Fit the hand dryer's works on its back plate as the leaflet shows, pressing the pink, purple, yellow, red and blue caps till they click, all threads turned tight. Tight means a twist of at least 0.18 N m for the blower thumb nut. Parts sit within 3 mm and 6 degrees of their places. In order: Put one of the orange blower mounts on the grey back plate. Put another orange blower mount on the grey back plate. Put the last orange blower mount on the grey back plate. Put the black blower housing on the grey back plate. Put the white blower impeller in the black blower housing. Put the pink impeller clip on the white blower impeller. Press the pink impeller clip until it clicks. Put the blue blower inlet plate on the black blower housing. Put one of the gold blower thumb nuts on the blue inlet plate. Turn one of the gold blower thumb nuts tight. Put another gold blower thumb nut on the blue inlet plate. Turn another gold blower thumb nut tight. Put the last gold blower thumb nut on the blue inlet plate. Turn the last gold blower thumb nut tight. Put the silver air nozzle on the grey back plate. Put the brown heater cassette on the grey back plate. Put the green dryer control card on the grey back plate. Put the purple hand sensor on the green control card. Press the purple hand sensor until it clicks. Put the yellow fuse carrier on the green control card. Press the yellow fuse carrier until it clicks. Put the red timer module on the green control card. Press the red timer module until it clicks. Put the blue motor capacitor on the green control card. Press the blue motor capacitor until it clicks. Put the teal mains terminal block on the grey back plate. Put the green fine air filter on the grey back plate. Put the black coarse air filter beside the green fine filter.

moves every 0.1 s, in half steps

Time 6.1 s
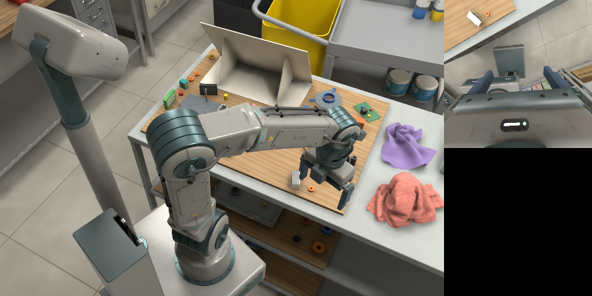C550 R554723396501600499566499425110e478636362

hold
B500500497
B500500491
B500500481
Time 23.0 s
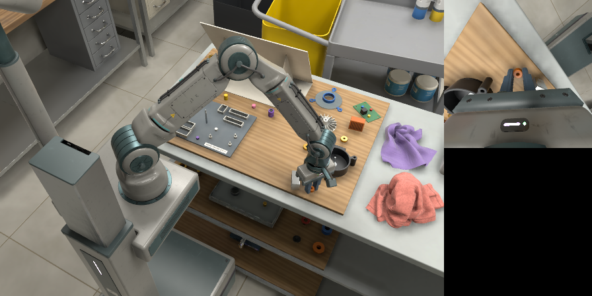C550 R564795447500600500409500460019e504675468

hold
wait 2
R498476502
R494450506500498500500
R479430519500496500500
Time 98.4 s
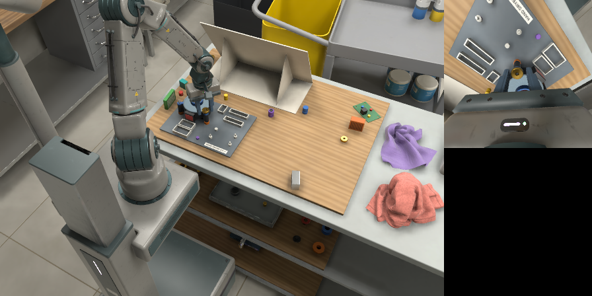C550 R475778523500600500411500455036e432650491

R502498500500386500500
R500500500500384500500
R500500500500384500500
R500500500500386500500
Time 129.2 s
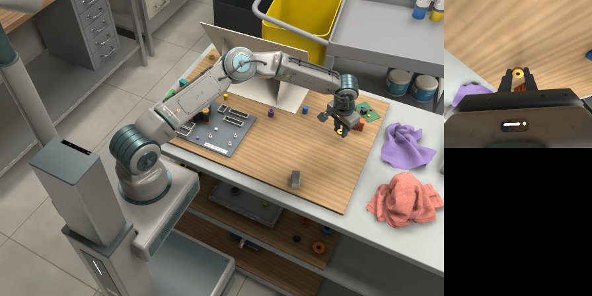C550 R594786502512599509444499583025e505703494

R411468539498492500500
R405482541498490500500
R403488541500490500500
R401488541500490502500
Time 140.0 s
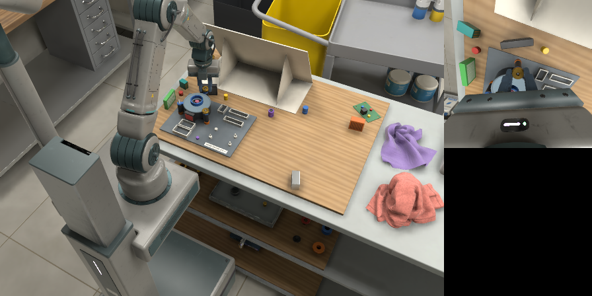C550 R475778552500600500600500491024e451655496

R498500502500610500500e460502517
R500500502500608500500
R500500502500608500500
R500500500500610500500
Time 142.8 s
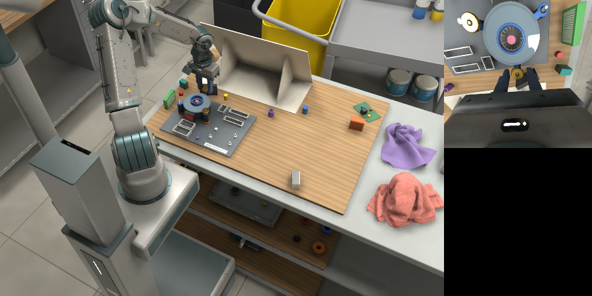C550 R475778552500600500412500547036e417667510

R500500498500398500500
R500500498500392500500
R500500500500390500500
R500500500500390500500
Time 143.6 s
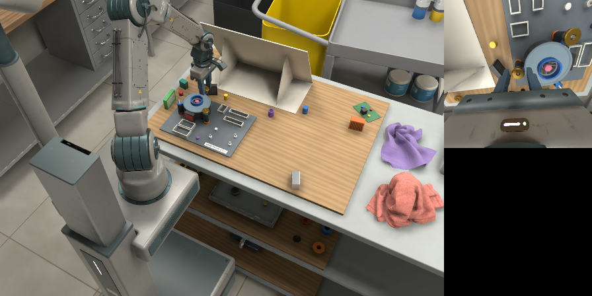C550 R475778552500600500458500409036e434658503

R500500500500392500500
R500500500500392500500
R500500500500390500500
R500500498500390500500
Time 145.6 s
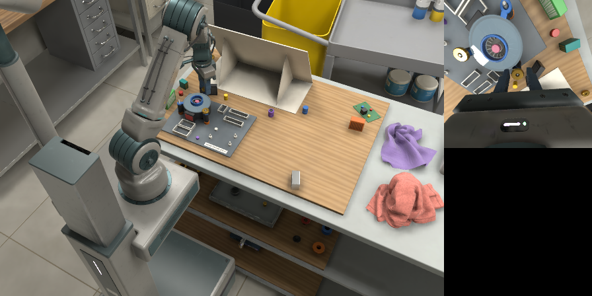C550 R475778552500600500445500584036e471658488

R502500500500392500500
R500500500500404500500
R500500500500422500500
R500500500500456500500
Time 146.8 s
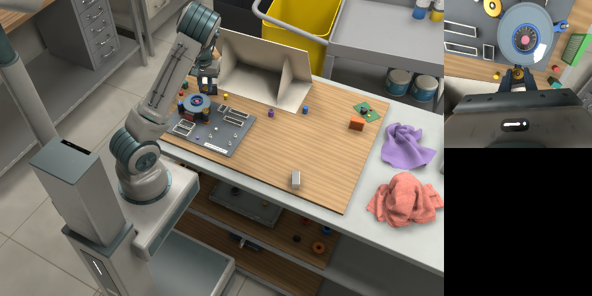C550 R475777552500600501402500520024e480661485

R500500500500550500500
R500500500500580500500
R498500500500598500500
R498500500500606500500
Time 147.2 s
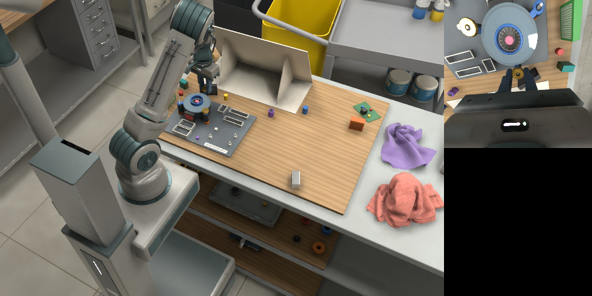C550 R475778552500600501427500568024e474659487

R498500500500608500500
R498500500500610500500
R498502500500610500500
R498502500500608500500
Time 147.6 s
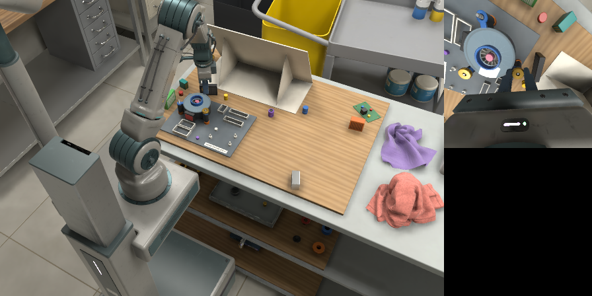C550 R475778552500600501501499600024e466657490

R498502500500608500500
R498502500500608500500
R498502500500610500500e458496517
R498502500500610500500
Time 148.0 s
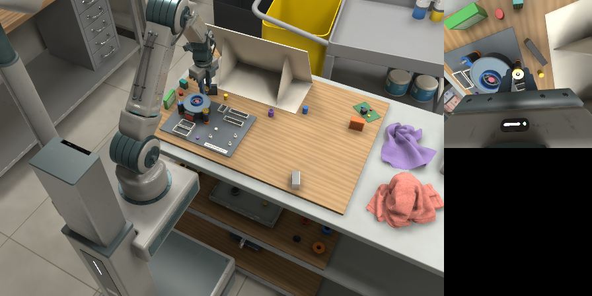C550 R475778552500600500574500567024e458656493

R498502500500608500500
R498502500500608500500
R498500500500608500500
R498500502500610500500
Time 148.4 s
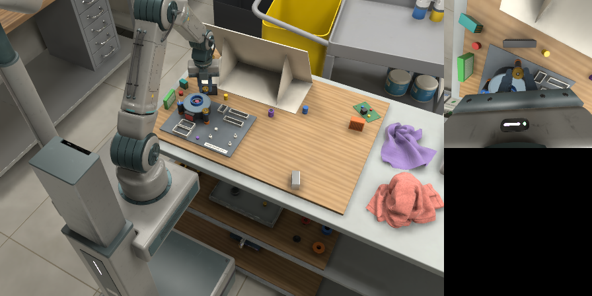C550 R475778552500600500600500491024e451655496

R498500502500610500500
R500500502500608500500
R500500500500608500500
R500500500500610500500
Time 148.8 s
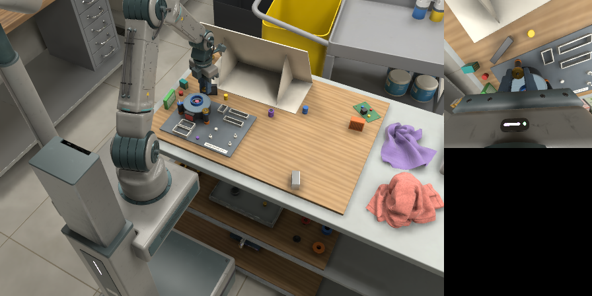C550 R475778552500600500561500421024e444656499

R500500500500610500500
R500500500500608500500
R500500500500608500500
R500500500500608500500
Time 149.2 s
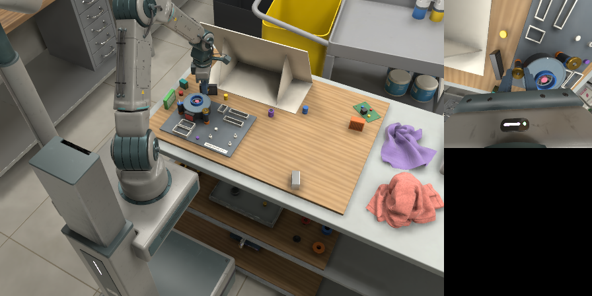C550 R475778552500600500483500402024e436658502

R500500500500610500500e457514519
R500500500500610500500
R500500500500608498500
R500500500500608500500
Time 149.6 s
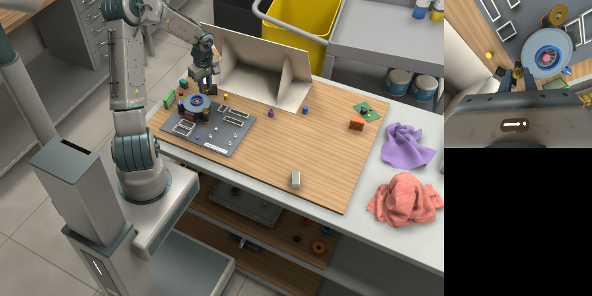C550 R475778552500600500416500447024e428661506

R500500500500608500500
R500500500500610500500
R498500500500610500500
R498500500500602500500
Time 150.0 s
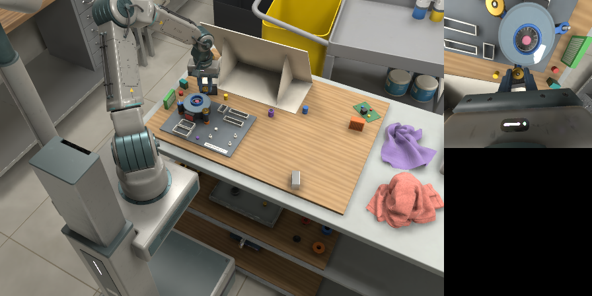C550 R475778552500600500404500526024e420666509

R498500500500588500500
R498500500500562500500
R498500500500528500500
hold
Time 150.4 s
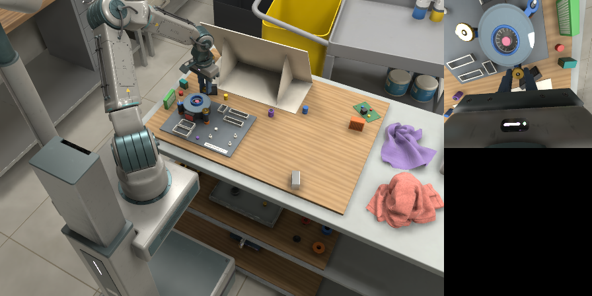C550 R475778552500600500425500567024e415669511

hold
R498500500500498500512
hold
hold
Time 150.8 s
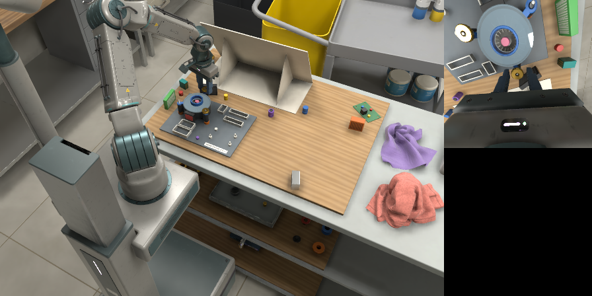C550 R475778552500600500426500567036e415669511

hold
R502500498500494500500
R500500500500468500500
R500500500500438500500
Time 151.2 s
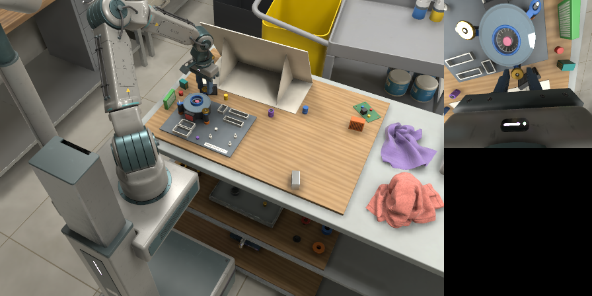C550 R475779552500600500423500563036e416668511

R502500500498414500500
R500500498500398500500
R500500500500392500500
R500498500500390500500e532482485
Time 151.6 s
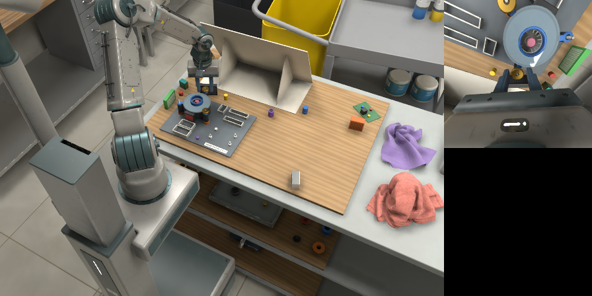C550 R475779552500600500400500490036e423663507

R500500500500390500500
R500500500500390500500
R502500500500390500500
R500500500500392500500
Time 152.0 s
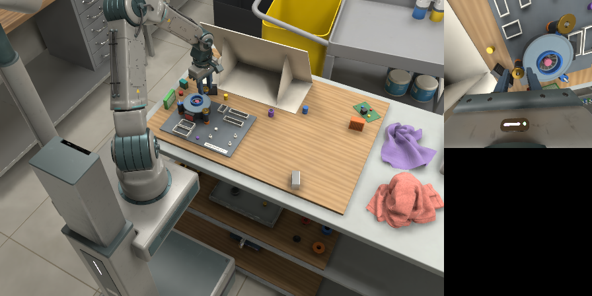C550 R475778552500600500441500419036e431660504

R500498500500392500500
R500498498500390500500
R500500500500390500500
R500500500500392500500
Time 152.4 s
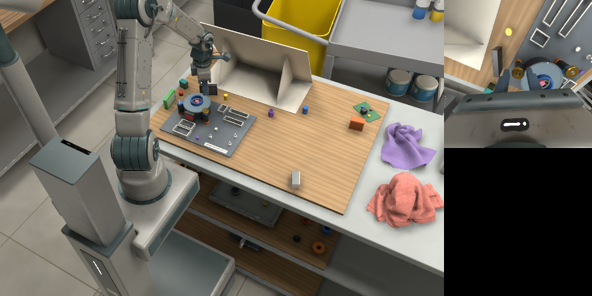C550 R475778552500600500520500402036e439657501

R500500500500392500500
R500500498500390500500
R500500498498390500500
R500500500498392500500
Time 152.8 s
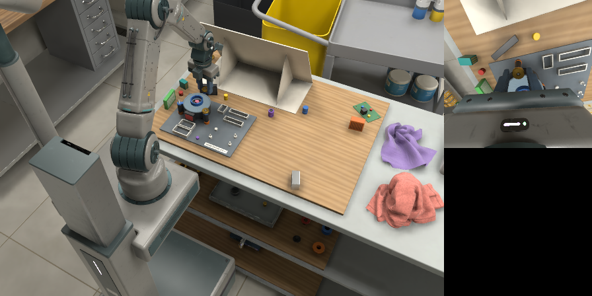C550 R475778552500600500586500449036e447656497

R500500500500392500500
R500500500500390500500
R500500500500390500500
R500500500500392500500
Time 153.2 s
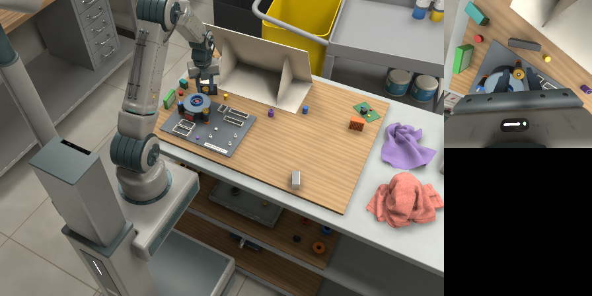C550 R475778552500600500596500529036e455655495

R500500500500392500500
R500500500500390500500e528502489
R500500500500390500500
R500500498500392500500
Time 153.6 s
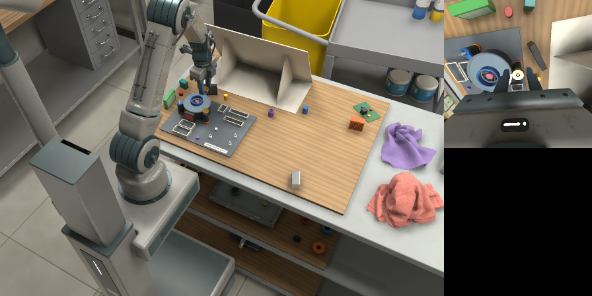C550 R475778552500600501543499590036e461656492

R502500498500392500500
R502500500500390500500
R500500502500390500500
R500500500500392500500
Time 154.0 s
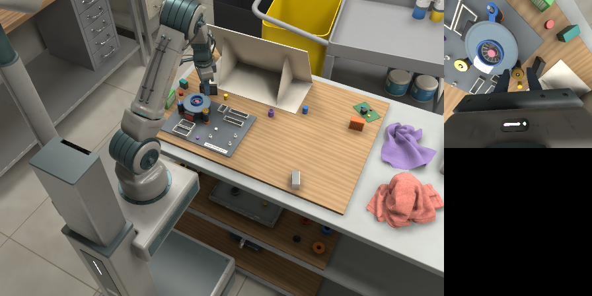C550 R475778552500600501463500593036e470658489

R500500500500392500500
R500500500500392500500
R500500500500404500500
R500498500500422500500
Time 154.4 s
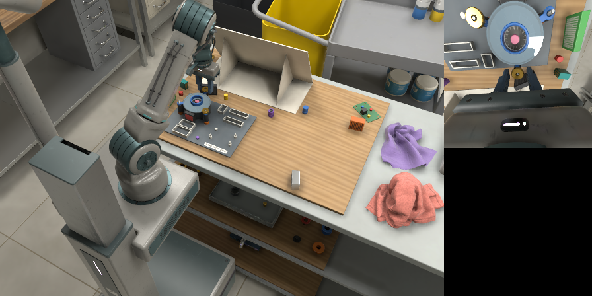C550 R475778552501600501408500539036e478660486

R500500498500456500500
R500500500500486500500
hold
hold
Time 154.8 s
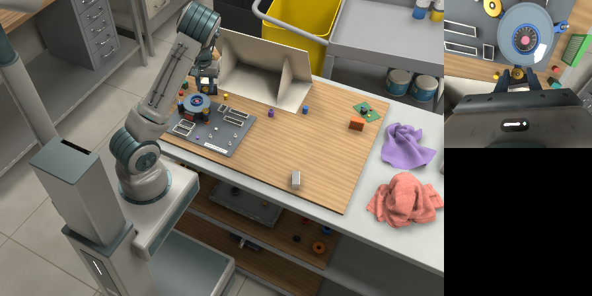C550 R475778552501600501402500520036e480661485

hold
R500500500500500500474
hold
hold
hold
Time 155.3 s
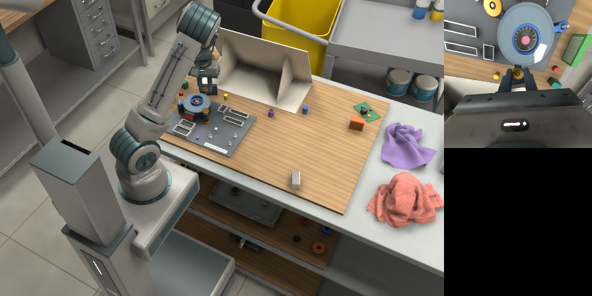C550 R475778552501600501402501520024e480661485

R498500500500518500500
R498500500500550500500
R498500500500580500500
R498500500500598500500
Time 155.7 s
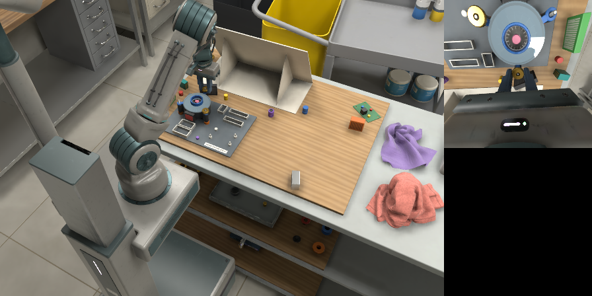C550 R475778552501600500414500552024e476660487

R498500500500606500500
R498500500500608500500
R498500500500610500500e456488515
R498500500502610500500
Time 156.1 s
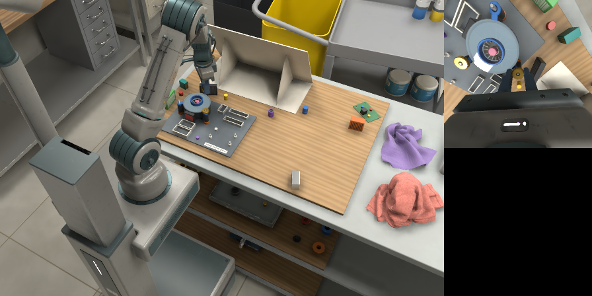C550 R475778552500600500479500598024e468657490

R498500500500610500500
R498500500500610500500
R498500500500608500500
R498500500500608500500
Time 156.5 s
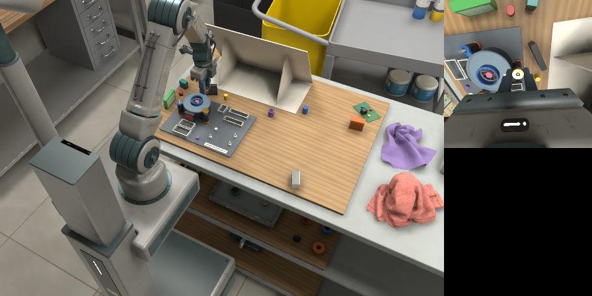C550 R475778552500600500558500582024e460656492

R498500500500610500500
R498500500500610500500
R498500500500608500500
R498500500500608500500
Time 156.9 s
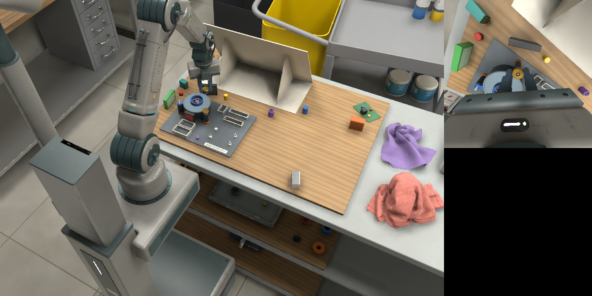C550 R475778552500600500597500522024e453655495

R498500500500610500500
R498500500500610500500
R498500500500608500500
R498500500500608500500
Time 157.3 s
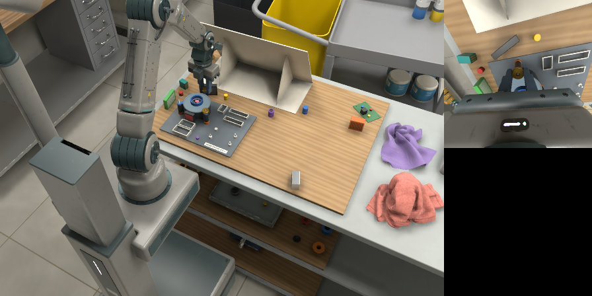C550 R475778552500600500576500435024e446656498

R498500500500610500500
R498500500500610500500e458508517
R498500500500608500500
R498500500500608500500
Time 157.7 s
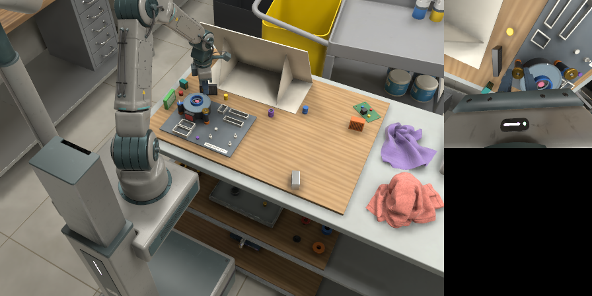C550 R475778552500600500504500400024e438658501

R498500500500610500500
R498500500500610500500
R498500500500608500500
R498500500500608500500
